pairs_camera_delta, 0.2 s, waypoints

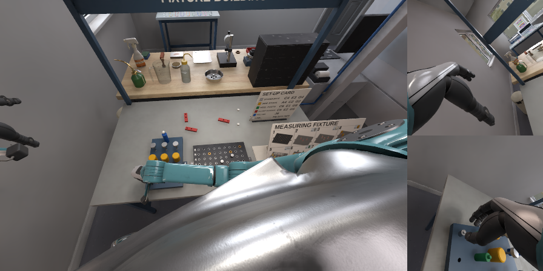R -256 201 627, 0 56 83, -90 -35 24, 26, tips 15 26 124, 24 67 126, 7 67 125. L -462 -33 354, -27 6 96, 39 92 6, 96, tips 15 12 123, 21 -106 124, 4 -106 125. Base. Head -28 56. Camera 721, 0 -56 -83

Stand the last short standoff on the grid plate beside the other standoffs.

R: position x=+1 y=+18 z=+28 rotation rx=-0.2 ry=-0.1 rz=+0.0 grip=+1 | L: position x=+2 y=+0 z=+0 rotation rx=-0.2 ry=+0.0 rz=+0.0 | base forward=+0 left=+0 turn_left=+0.0
